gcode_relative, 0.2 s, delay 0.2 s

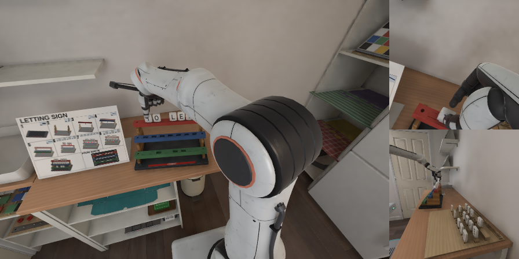R 679 217 244, 13 20 -97, 98 -18 9, 6, tips 21 47 177, 22 86 178, 9 63 92, -15 59 82, -31 58 75. Base. Camera 23 138 677, 73 -18 -66, -23 -97 0

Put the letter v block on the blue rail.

G91 G1 X17.5 Y-41.6 Z-0.2 A-0.5 B-0.4 C0.8 S6.2
M100 (middle) -0.9 -0.1 1.7
M100 (ring) -0.7 1.8 3.7
M100 (little) 0.5 -1.6 2.3
